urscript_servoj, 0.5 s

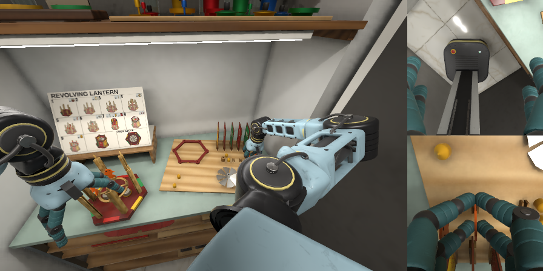R joints 84 126 -114 93 -91 57 120, 147 -665 873, 4 -8 -100, 88 47 0, 0, tips 18 -6 131, 19 7 131, -19 8 132, -19 -7 132. L joints 99 2 -82 84 -82 99 -7, 404 -79 1114, 0 0 -100, 0 -100 0, 112, tips 19 66 131, 19 -66 131, -19 -66 131, -19 66 131. Torso joints 749. Base. Head -60 39. Camera 95 -77 1460, 39 -67 -63, -86 -50 0
servoj([1.4739, 2.1921, -1.9892, 1.6235, -1.5874, 0.9972, 2.0868]) # right
rq_move(255) # right
set_thumb([0.018, -0.006, 0.131]) # right
set_index([0.019, 0.007, 0.131]) # right
set_middle([-0.019, 0.008, 0.132]) # right
set_ring([-0.019, -0.007, 0.132]) # right
servoj([1.7298, 0.0339, -1.4370, 1.4684, -1.4243, 1.7239, -0.1143]) # left
rq_move(0) # left
set_thumb([0.019, 0.066, 0.131]) # left
set_index([0.019, -0.066, 0.131]) # left
set_middle([-0.019, -0.066, 0.131]) # left
set_ring([-0.019, 0.066, 0.131]) # left
set_torso([0.749])
set_base([0.000, 0.000, 0.0000])
set_head([-1.0435, 0.6841])

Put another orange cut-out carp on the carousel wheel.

servoj([1.4509, 2.2201, -1.9177, 1.6537, -1.5806, 1.0500, 2.0848]) # right
set_thumb([0.018, -0.005, 0.129]) # right
set_index([0.019, 0.003, 0.129]) # right
set_middle([-0.019, 0.003, 0.129]) # right
set_ring([-0.019, -0.002, 0.129]) # right
set_base([0.000, 0.000, -0.0001])
set_head([-1.0409, 0.6850])
